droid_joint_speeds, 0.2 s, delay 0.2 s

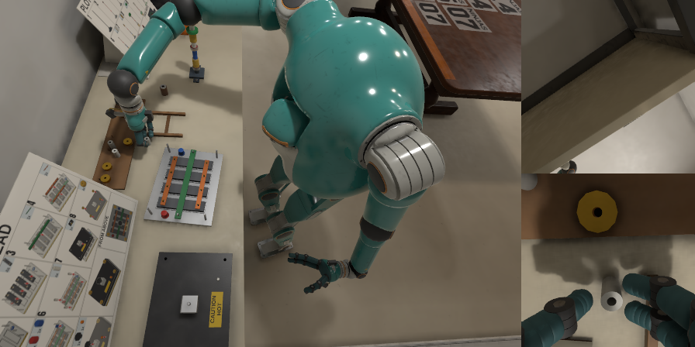R joints 73 52 -71 87 -103 78 -26, 507 -210 794, 0 -1 -100, -23 -97 1, 22, tips 0 -20 145, 12 19 146, -12 20 147. L joints -11 4 36 25 -42 103 -107, 102 323 610, 97 -19 14, 7 81 58, 126, tips 0 75 145, 12 -74 147, -12 -74 147. Torso joints 469. Base. Camera 381 390 1544, -24 -44 -86, -95 29 12

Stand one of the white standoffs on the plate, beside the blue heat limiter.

[0.00, 0.00, 0.00, 0.00, 0.00, 0.00, 0.00, 0.89, 0.000, 0.027, 0.000, 0.000, -0.022, 0.000, 0.000, -0.028, 0.001, 0.00, 0.00, 0.00, 0.00, 0.00, 0.00, 0.00, 0.00, 0.000, 0.000, 0.000, 0.000, 0.000, 0.000, 0.000, 0.000, 0.000, 0.000, 0.000, 0.000, 0.00]
